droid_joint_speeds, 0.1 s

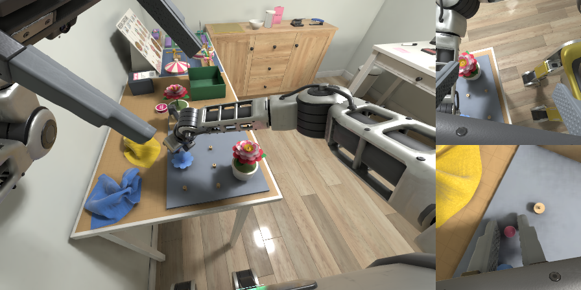R joints 75 8 -102 75 -122 48 41, 527 79 32, 39 33 -86, 64 -77 0, 22. L joints 76 10 -23 120 -73 112 -6, 268 12 419, -13 -63 -76, -91 38 -17, 110. Torso joints 444. Base. Camera 117 -12 493, 65 -10 -76, -15 -99 0

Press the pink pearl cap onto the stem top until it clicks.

[0.00, 0.00, 0.00, 0.00, 0.01, 0.00, -0.01, 1.00, 0.00, 0.00, 0.00, 0.00, 0.00, 0.00, 0.00, 0.00, 0.000, 0.000, 0.000, 0.00]
